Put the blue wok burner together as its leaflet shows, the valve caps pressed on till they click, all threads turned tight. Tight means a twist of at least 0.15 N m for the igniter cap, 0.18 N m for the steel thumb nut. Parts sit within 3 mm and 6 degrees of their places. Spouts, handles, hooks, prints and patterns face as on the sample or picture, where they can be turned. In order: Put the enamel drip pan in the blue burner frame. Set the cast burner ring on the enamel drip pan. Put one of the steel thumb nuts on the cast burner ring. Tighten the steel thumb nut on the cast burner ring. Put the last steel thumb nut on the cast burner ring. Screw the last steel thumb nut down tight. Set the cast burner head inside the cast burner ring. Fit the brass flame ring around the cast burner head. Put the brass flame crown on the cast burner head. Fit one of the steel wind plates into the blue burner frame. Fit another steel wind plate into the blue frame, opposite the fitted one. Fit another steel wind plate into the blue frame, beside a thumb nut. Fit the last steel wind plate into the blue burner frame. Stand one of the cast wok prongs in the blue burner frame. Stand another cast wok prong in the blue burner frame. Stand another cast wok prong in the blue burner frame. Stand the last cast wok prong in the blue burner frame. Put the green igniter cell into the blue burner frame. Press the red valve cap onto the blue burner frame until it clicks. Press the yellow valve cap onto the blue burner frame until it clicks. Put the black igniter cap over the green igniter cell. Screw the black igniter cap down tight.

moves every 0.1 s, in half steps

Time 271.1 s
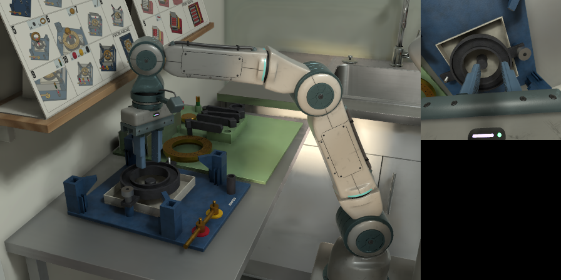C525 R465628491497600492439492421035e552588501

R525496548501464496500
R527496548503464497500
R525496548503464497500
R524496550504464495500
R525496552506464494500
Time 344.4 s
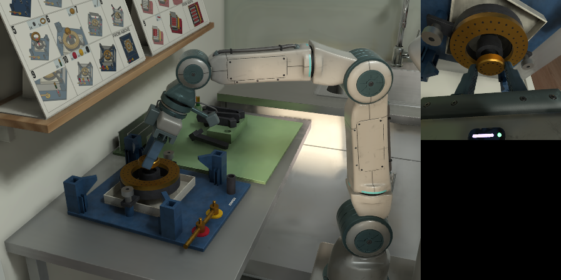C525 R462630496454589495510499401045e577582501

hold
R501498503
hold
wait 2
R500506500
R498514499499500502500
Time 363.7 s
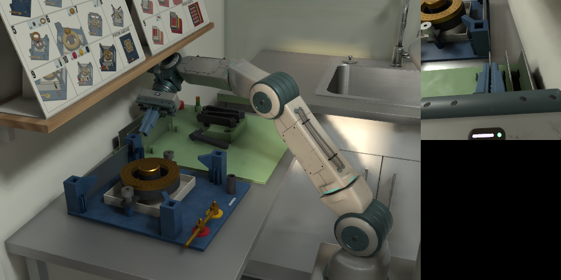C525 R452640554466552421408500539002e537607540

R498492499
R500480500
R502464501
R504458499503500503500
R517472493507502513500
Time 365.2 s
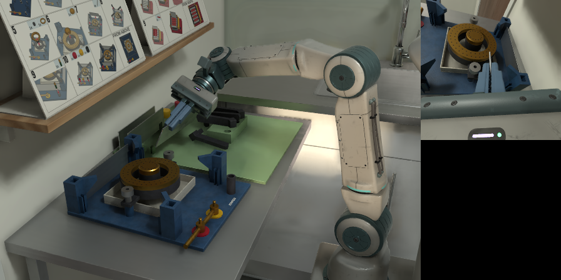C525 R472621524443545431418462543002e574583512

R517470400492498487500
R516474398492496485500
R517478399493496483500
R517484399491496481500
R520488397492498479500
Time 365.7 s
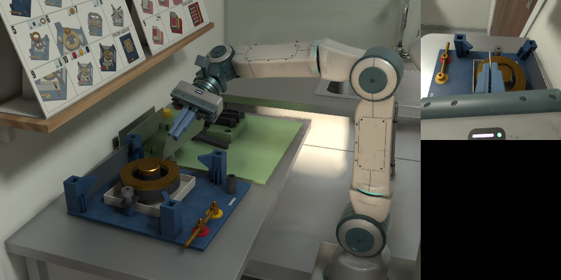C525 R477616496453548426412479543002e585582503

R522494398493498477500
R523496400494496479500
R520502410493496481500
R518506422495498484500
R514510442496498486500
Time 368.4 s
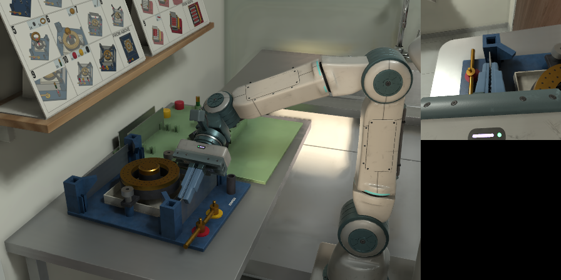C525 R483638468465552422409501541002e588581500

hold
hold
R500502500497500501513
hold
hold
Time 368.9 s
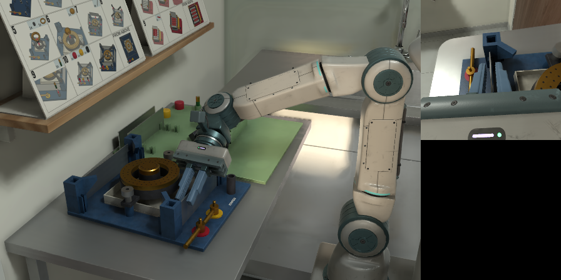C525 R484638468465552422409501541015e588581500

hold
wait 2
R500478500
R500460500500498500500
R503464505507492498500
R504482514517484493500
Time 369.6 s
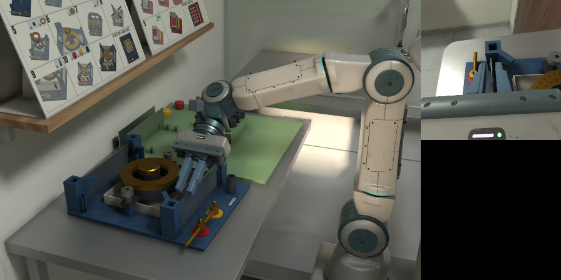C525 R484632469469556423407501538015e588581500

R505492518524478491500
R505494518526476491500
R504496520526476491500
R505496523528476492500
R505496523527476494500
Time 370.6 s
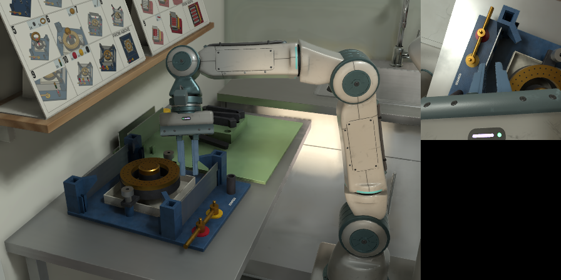C525 R486630482506589456400503493015e572583504

R503498530527474496500
R501498530526474498500
R502498532527474500500
R500498532527474500500
R500498534525474500500
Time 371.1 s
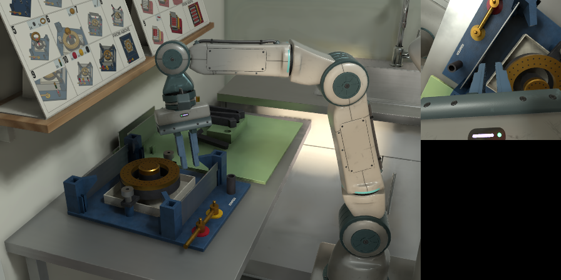C525 R487629489514597479404508473015e566584504

R500500534525472500500
R502498534525472500500
R499498535525472502500
R499500537523470501500
R501498536521470500500
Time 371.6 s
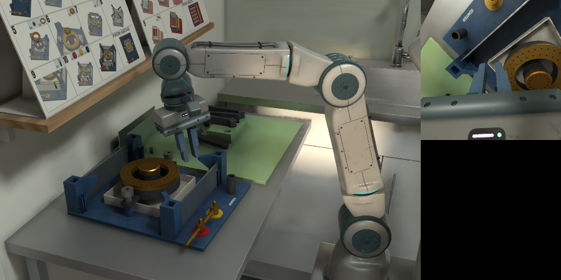C525 R486629500515599508416517449015e564585503

R499498535521470498500
R499500537521468500500
R499502537519468500500
R501500538520468498500
R498502539518468497500
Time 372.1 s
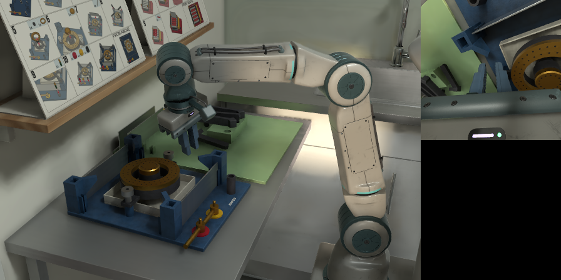C525 R486629510510595529435529430015e567584502

R500502540516466497500
R502504540514466494500
R502506539515466492500
R502506540513466492500
R502506540511468491500
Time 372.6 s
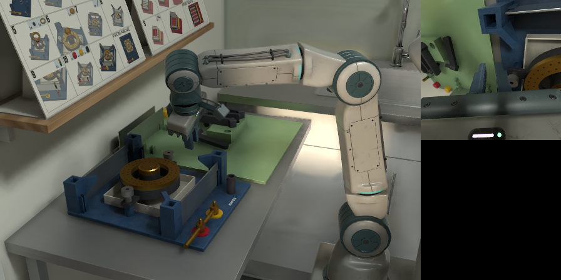C525 R486631521504590543461542418015e571583502

R501506536507474490500
R500506525506480489500
R500502515504488495500
R501500504503496499500
hold
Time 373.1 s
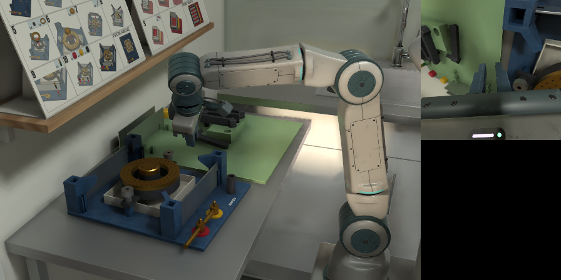C525 R486631526503588547475546415015e573583502

hold
R501502511501492496500
R501506523503484490500
R504508533507478483500
R502510539509474480500
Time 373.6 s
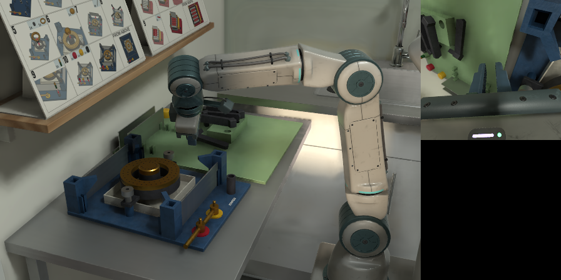C525 R487633531505586551490551415015e573583503

R503510543507474477500
R503512543506476475500
R501512542507476473500
R501512542507478471500
R501510542508480469500
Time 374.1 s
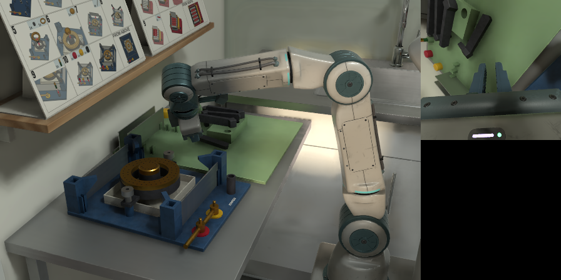C525 R487636542513580558522555419015e568584505

R499512544508482469500
R497512543508484469500
R497510543510484469500
R492510546508484467500
R489510547506486466500
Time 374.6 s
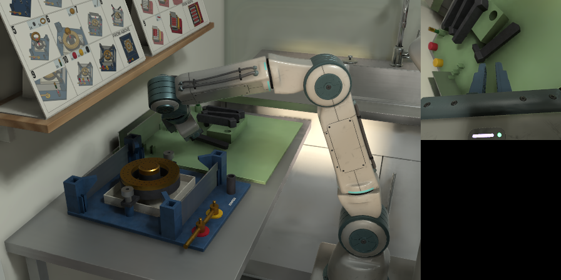C525 R486639554526570567550549429015e559586508

R485508548505488466500
R482504549505488466500
R475500553502488467500
R468494555500486466500
R460490559498484468500
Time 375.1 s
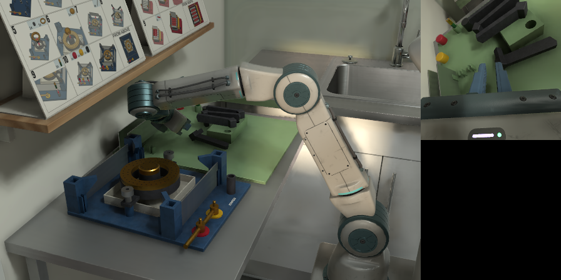C525 R479639568538558572571531437015e545593514

R455488561497482470500
R453484563496480472500
R447482563496476473500
R448486557496474480500
R453488548498476487500
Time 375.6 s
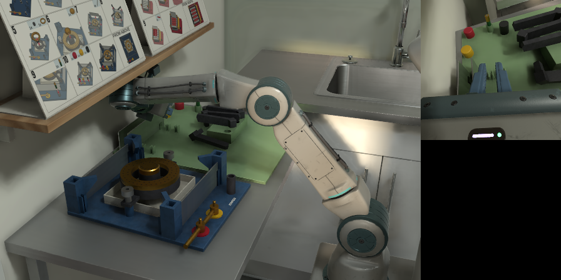C525 R465635584536553577587510453015e531603520

R464490535501480492500
R473494525502484494500
R488496513
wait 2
R500500500
hold
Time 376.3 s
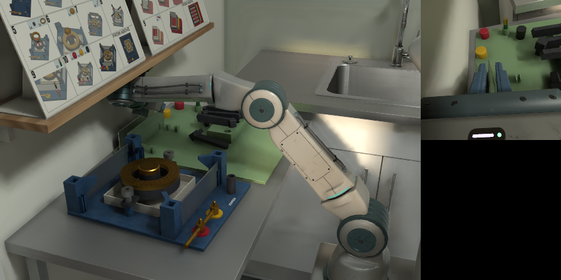C525 R461634589530551580592507461015e529605522

R500506500
R499516502
R499522502
R499524502
R500518500
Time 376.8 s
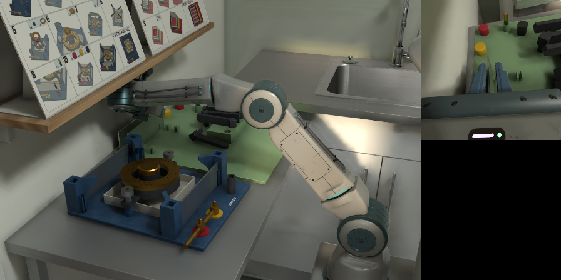C525 R460638589530551580592507461015e529606522

R498514499
R498510499
hold
hold
R499504502500498500500
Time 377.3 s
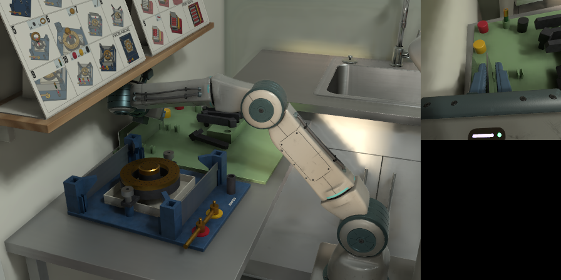C525 R460640589530552580592508461015e529606523

hold
hold
hold
R500502500501500498485
hold
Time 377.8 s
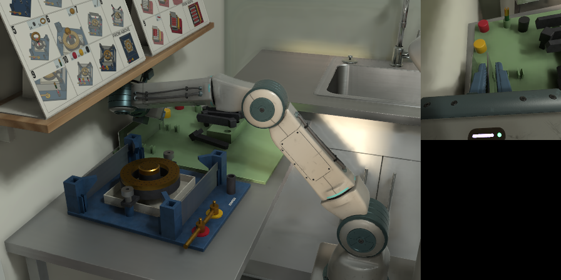C525 R460640589529553580592508461009e529605523

hold
hold
hold
hold
R500492500
R500480500
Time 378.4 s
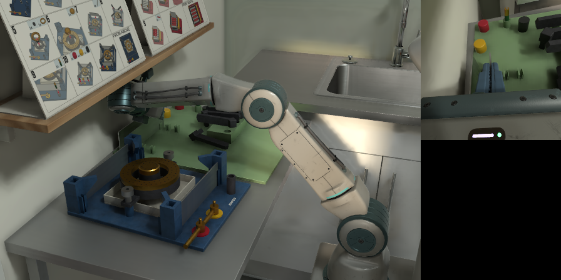C525 R460640589530553580592507461002e529606523

R502466501
R504460499503498503500
R513468493506490508500
R521482486510482514500
R529486480511476518500
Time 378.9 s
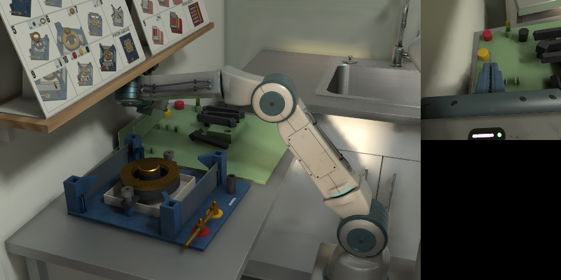C525 R463632588521549584594514468002e536599520

R529486476511472518500
R529476469512468516500
R524470464511468512500
R517464459508466507500
R508464456508466501500
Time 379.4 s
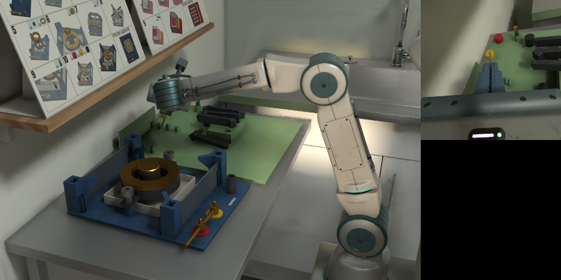C525 R469626580489541591596528499002e561586510

R502466453508466496500
R495474450507466492500
R491480449506464489500
R487486448504464489500
R485488447502466488500
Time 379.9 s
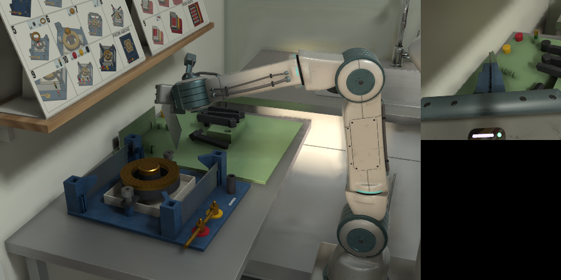C525 R468619566462537585593520532002e576582504

R485490447500466485500
R485492447500466485500
R485494447500466485500
R485496447500466487500
R487496448500466487500
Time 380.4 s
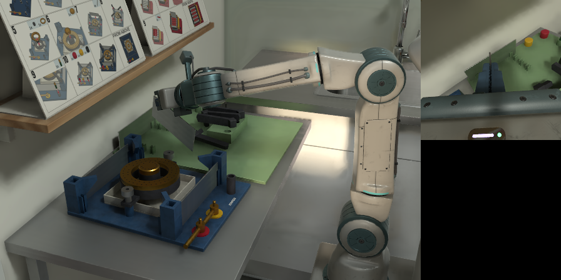C525 R464617552443542570580509560002e585582500

R487498448498464487500
R487500448498464487500
R487500450497464489500
R489500450499466489500
R490502459499468491500
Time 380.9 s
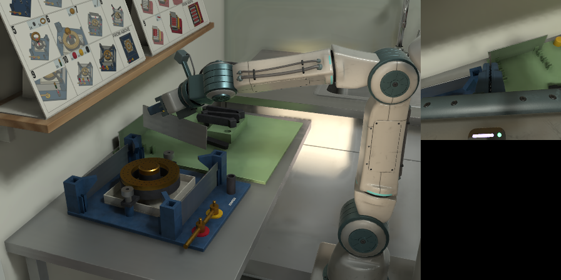C525 R461617538428550548557502582002e591581499

R492504466499472491500
R495504477500478494500
R497500484499484497500
R499500491
hold
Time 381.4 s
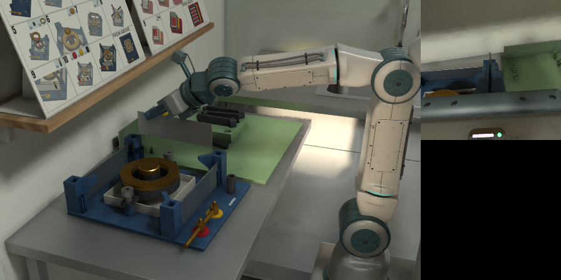C525 R459618532423553534541501591002e592582500

R500500500501500498500
hold
R500500500
hold
R500508500
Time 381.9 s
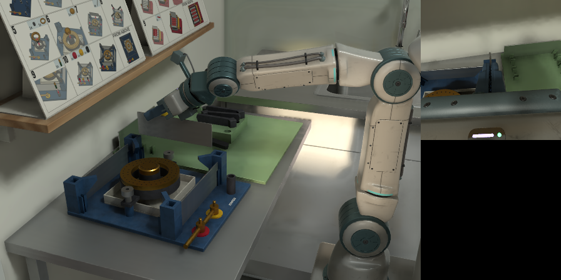C525 R459618532423554534541500591002e592582500

R500514500
R500518500
R503518499
R503520499
R500522500
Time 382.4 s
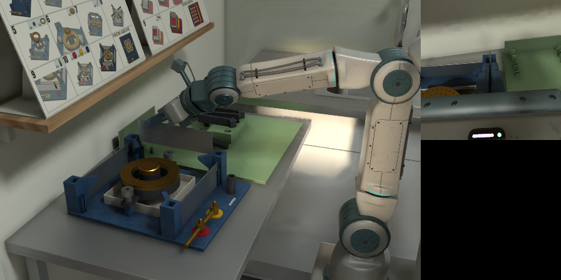C525 R459623531423554534541500591002e592581500

R499524502
R500526500
R501522498
R500522500
R502526501
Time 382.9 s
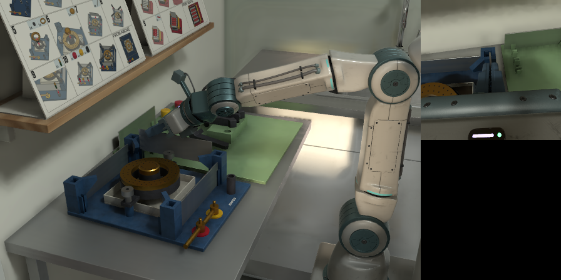C525 R459630532423554535541500591002e591581500

R500534500
R500536500
R500534500
R501526498
R500518500
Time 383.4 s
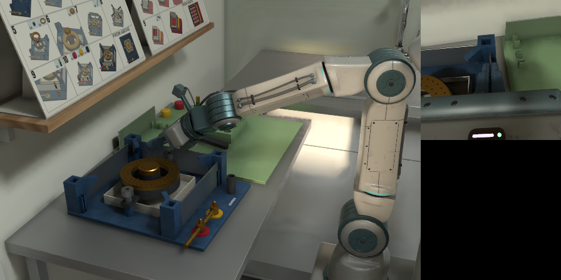C525 R459638532423554534541500591002e589581500

hold
hold
hold
R500504500500500500513
hold
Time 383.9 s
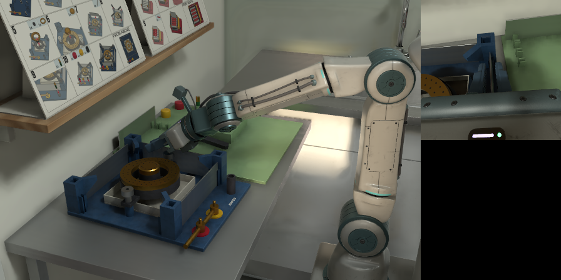C525 R459638532423553535541501591015e589581500

hold
hold
hold
hold
R499476502
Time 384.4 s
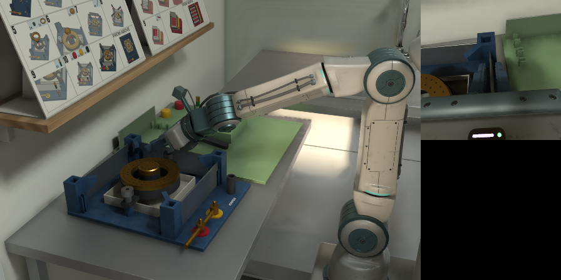C525 R459639532423554534541500591015e588581500

R499456504499502502500
R501456511495512503500
R500474521491524503500
R499484531487530507500
R500490540487534508506
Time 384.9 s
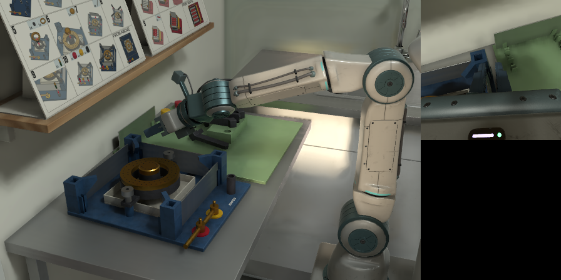C525 R459630537428554544557509582015e588581500

R501492544487536508500
R500494546487536508500
R498498547488534511500
R497500549490534512500
R496500551490536512500
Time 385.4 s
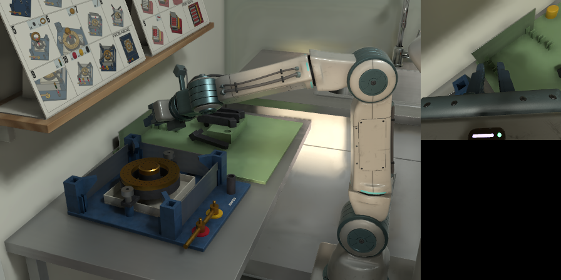C525 R459629550441554559578523557021e581582502

R498500552490536512500
R498502552492534512500
R496502551493534515500
R496500551495536515500
R496500551497536516500
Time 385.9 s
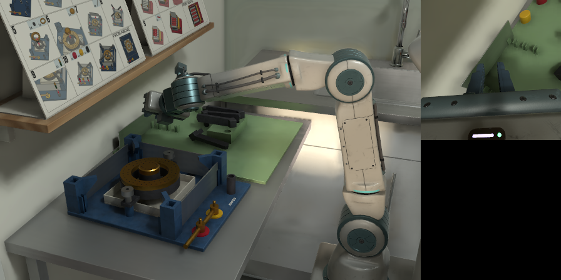C525 R458630564456552573589537527021e571583506

R496502551497534516500
R498504552498534514500
R499504550500534515500
R499504550501536515500e455516523
R498504547503536516500
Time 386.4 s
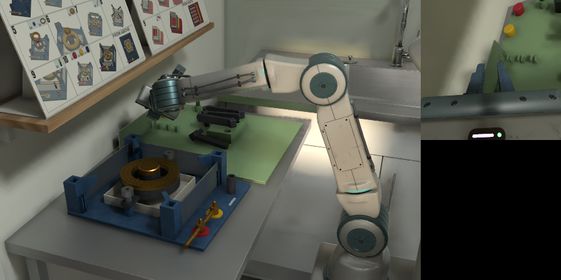C525 R457631577475548584587550497021e559587511

R499506548503534516500
R499508544506534514500
R499510542506534514500
R497512535507532513500
R502510528507528511500
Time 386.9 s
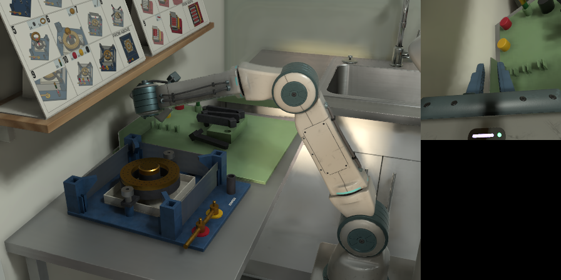C525 R456633588496542591575561475021e545593516

R502510520506520508500
R501508511503514505500
R501502504
R499502502
R502498501502500501500
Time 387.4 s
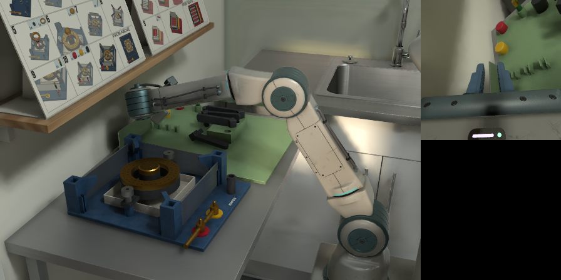C525 R457634591503540592571564470021e540596517

hold
hold
hold
hold
R494508505
R487516508498500499500
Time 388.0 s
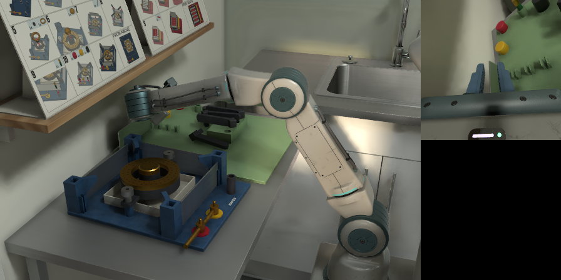C525 R456636591503539592571564470021e539597517

R482522509
R483524507
R486520506
R491512503
R500504500497500495500
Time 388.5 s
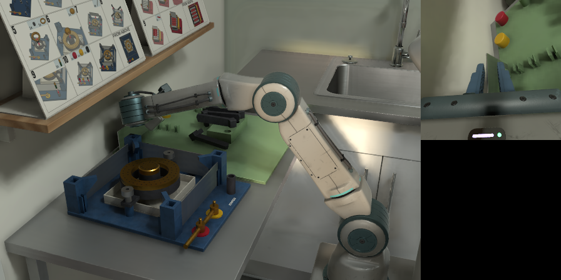C525 R452640593503540591571563469021e535600519

R507502498495500490500
R512500495494500486500
R514500494493500481500
R519500493491500476500
R521502492488500473500
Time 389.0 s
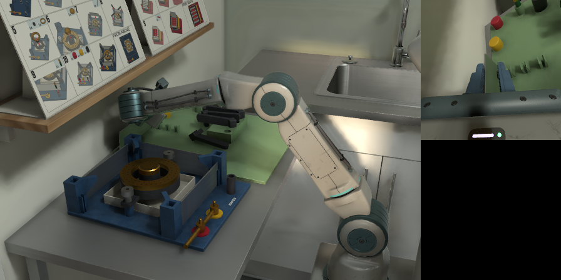C525 R455640591510545589581548466022e535600519

R524502491486502470500
R531502489485502468500
R536504486485502468500
R538504485487504469507
R505494497501500503510 B500500500
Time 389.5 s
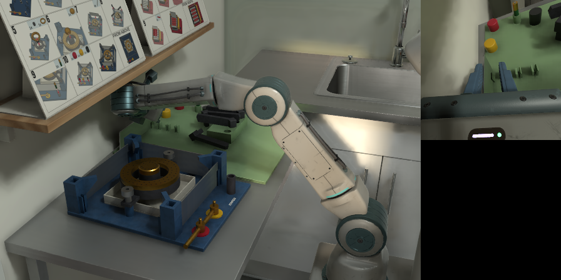C525 R457640591521550584589525463036e531603521

hold
R498496499503498505490
R500502500499500497500
hold
hold
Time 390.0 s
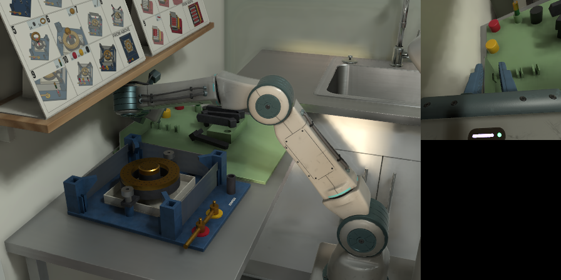C525 R456639591516549586588532465026e532602520

R500500500
R499500502
R497500501
R495500496499498497500
R490500486499494497500
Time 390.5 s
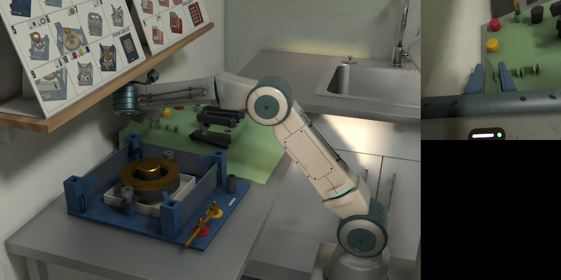C525 R455639591516550585589530465025e532603520

R484500478497490495500
R480500471496488492500
R474502462495484490500
R468502454495480488500
R470502457495480490500
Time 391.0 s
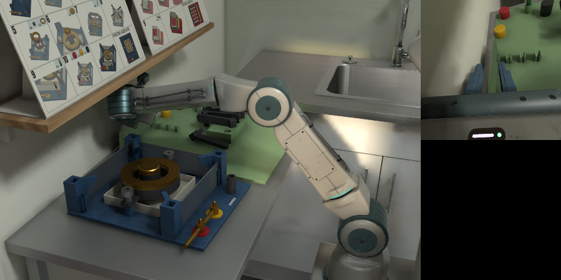C525 R449640581508552585595521478025e531602518

R474500462496484492500
R483500474496488492500
R487502481497492495500
R494500492499496497500
R497500497
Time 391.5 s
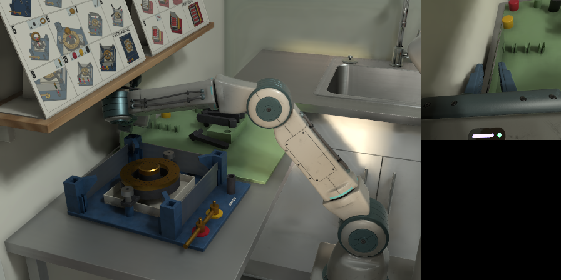C525 R445640575504554584598516485025e531602516

hold
hold
R502500501499500502500
R504500499499500502497
hold
R500500500500500500497
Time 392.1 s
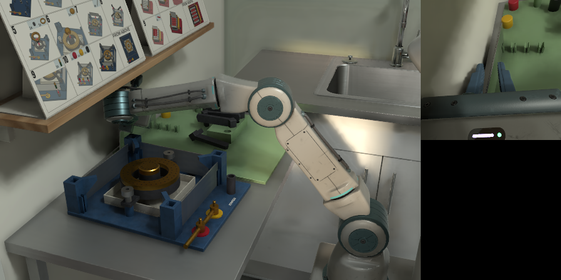C525 R446640575503554584597517485022e531602516

hold
R500498500500500500497
hold
R500500500500500500497
hold
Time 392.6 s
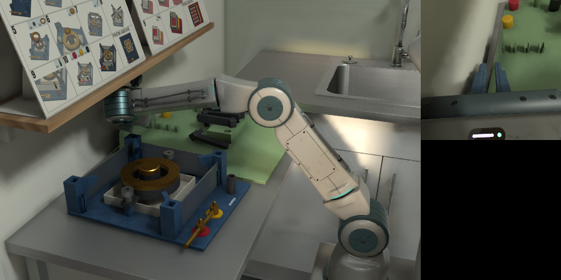C525 R445640575503554584597517485013e531602516

R500500500500500500497
hold
R500500500500498500497
hold
hold
